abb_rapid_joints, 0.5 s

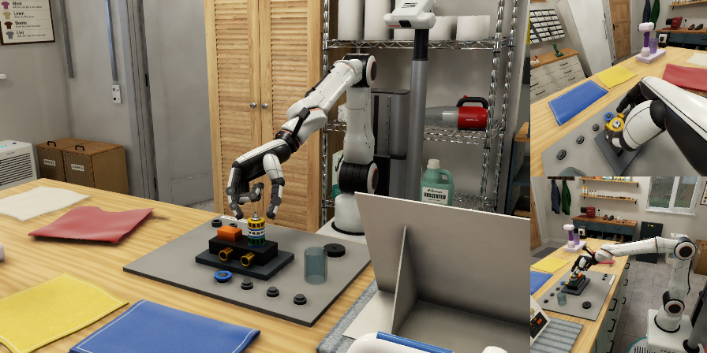R joints -1 -2 108 -46 33 93, 715 -19 146, 56 31 -77, 49 -87 0, 31, tips 22 31 177, 21 103 178, 9 62 105, -14 57 94, -30 55 84. Torso joints 376. Base. Camera 1719 571 578, -84 -47 -29, -48 88 -2
MoveAbsJ [-1.2,-2.1,108.4,-45.6,33.1,92.8], vmax, fine, tool0;
g_MoveTo 30.7;
Set_thumb [21.8,30.6,176.9];
Set_index [21.5,103.2,177.9];
Set_middle [8.9,61.8,105.2];
Set_ring [-14.5,56.8,94.1];
Set_little [-30.4,55.1,84.4];
Set_torso [376.2];
Set_base [0.0,0.0,0.0];

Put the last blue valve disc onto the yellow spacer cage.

MoveAbsJ [-4.7,17.2,78.5,-52.5,64.8,75.1], vmax, fine, tool0;
Set_thumb [21.7,30.2,176.9];
Set_index [21.4,102.8,177.8];
Set_middle [8.8,62.2,105.4];
Set_ring [-14.6,56.9,94.2];
Set_little [-30.0,55.1,84.5];
